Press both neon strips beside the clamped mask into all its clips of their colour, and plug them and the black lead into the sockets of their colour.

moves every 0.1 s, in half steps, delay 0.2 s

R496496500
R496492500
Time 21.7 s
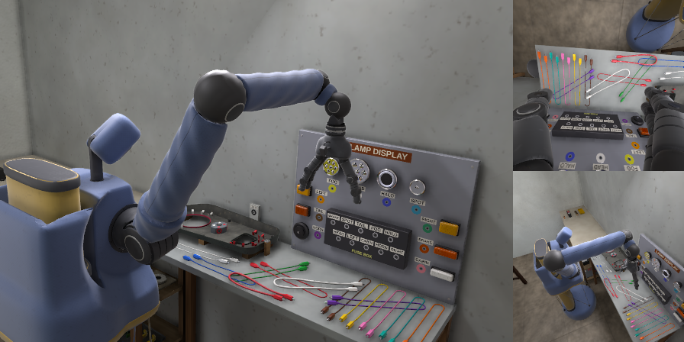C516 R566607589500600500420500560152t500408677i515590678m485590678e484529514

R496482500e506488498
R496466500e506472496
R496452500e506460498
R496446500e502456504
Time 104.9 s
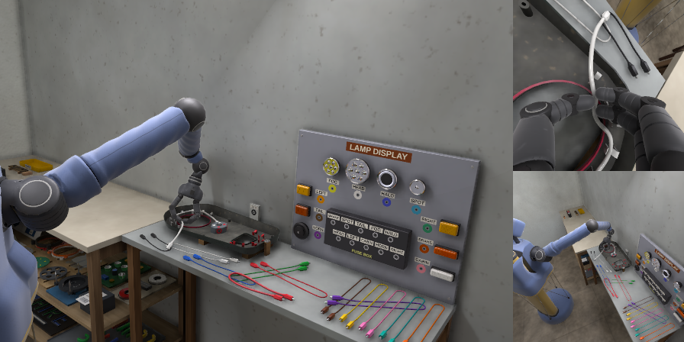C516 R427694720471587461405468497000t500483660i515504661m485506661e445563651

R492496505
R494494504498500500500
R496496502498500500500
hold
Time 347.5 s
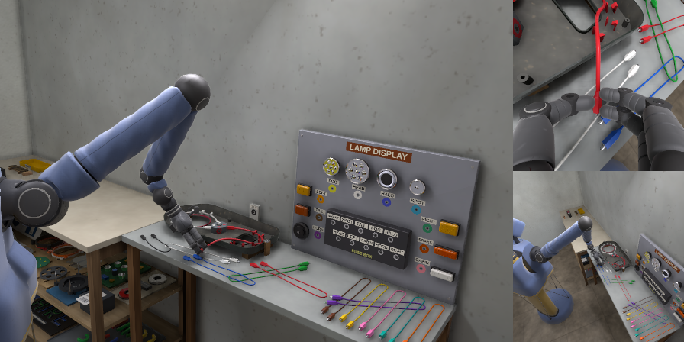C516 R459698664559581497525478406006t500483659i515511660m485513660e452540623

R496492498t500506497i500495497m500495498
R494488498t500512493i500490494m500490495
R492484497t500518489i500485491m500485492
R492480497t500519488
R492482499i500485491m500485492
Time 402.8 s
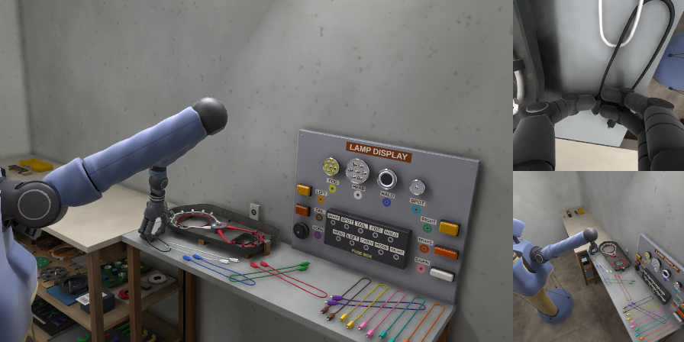C516 R405703697490599511449504414006t500484659i515513661m485512661e467557615

hold
hold
R500498498
R498494498
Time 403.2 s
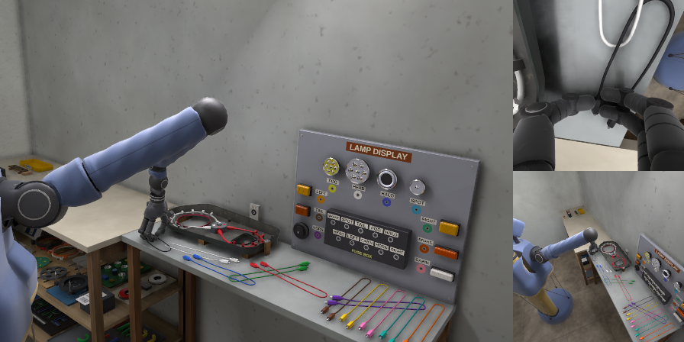C516 R405703697490599511449505414006t500484659i515512661m485512661e467557615

R498490498
R498488498
hold
hold
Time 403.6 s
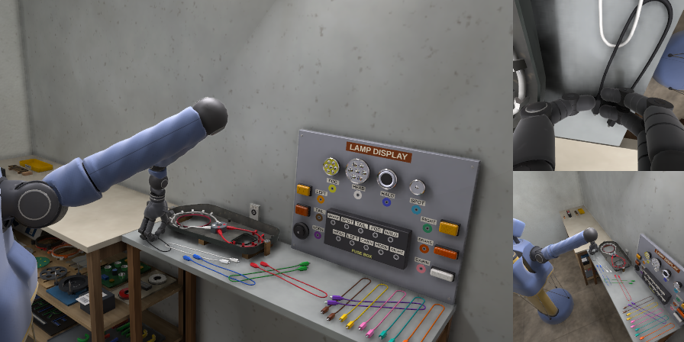C516 R405703698490599511449504414006t500484659i515512661m485512661e467557614

hold
R500490498t500504498i500497498m500497498
R500482496500502500500t500509495i500493496m500493496
R504470494500512500500i500492496m500492496
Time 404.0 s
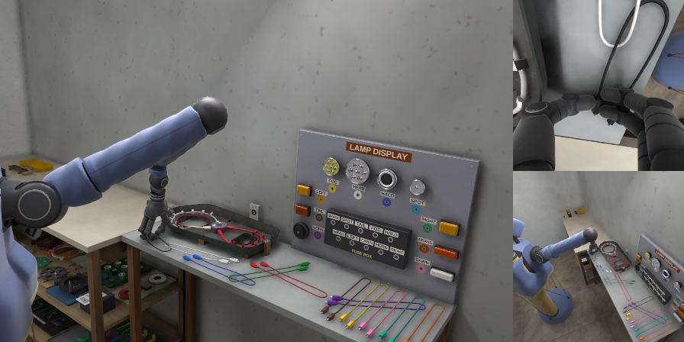C516 R405702697490599511449504414006t500484659i515512661m485512661e467557614

R508460495500522500500t500509495
R512456495500532500500t500510494i500492496
R515460493498540500500m500491495e502488478
R510470495498534500500t500511494i500492496e501490484
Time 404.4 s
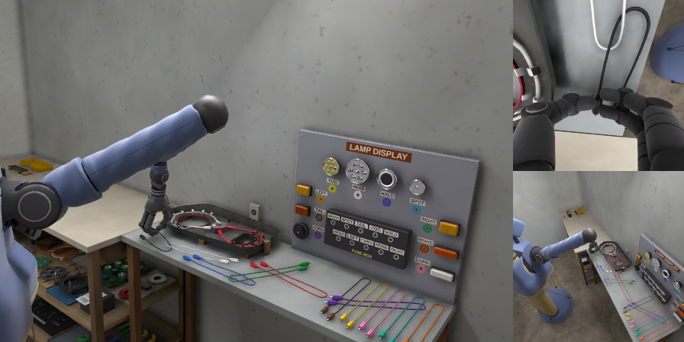C516 R407695697491599512439504421005t500484659i515511660m485512661e468555610

R506480496500524500500e503496490
R504488498500512500500t500512493i500491495m500490494e502502496
hold
Rt500513492i500490494m500489494
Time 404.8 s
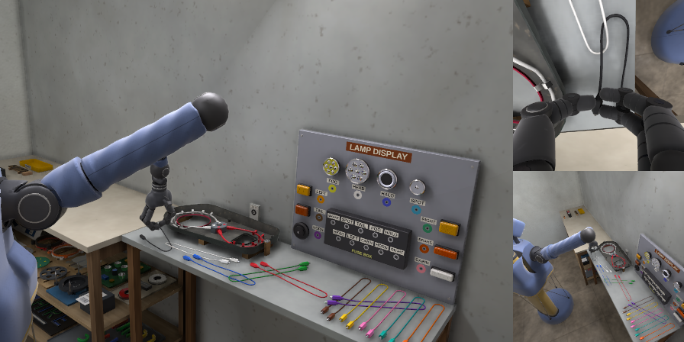C516 R409690696493599513422503437005t500484659i515511660m485512661e469552606

hold
R498496498500502500500i500489494m500488493
R506492498504510500500t500514491m500487493
R518488501510522503500e521514465
R532482502518542507500e508482446
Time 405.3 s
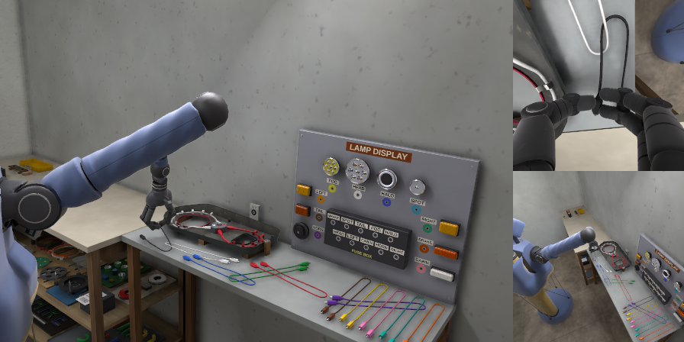C516 R409690696493599513422503438004t500485659i515511660m485512661e468552605

R544478503521558512500t500516490i500488493m500486492e484440441
R554474500521570512500e486448441
R564474497519582509500e504482444
R569482491514588507500e504496468
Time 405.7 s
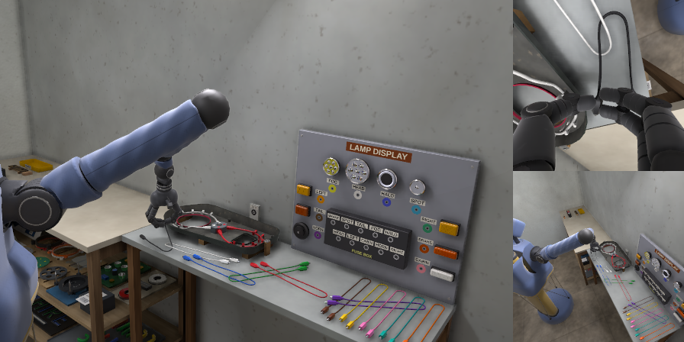C516 R416687698494596526407504463004t500485659i515510660m485512661e468546595

R571488487508590503500t500517489i500487493m500485492e490488501
R566492481504590498500e482482523
R558492474502590500500t500518488i500486492m500484491e478480532
R555492464498590502500e475480536
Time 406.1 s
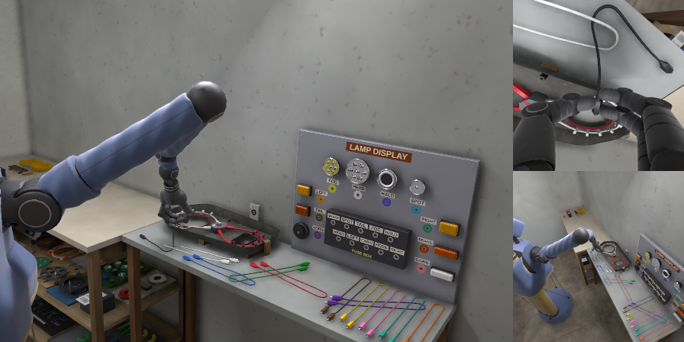C516 R432683696510593535404500528004t500485659i515510660m485512661e467541588

R549492457496590504500t500519487i500485491m500483490e477484536
R548492451496590504500e482490533
R546492449496586504500e486492527
R544490447496580504500
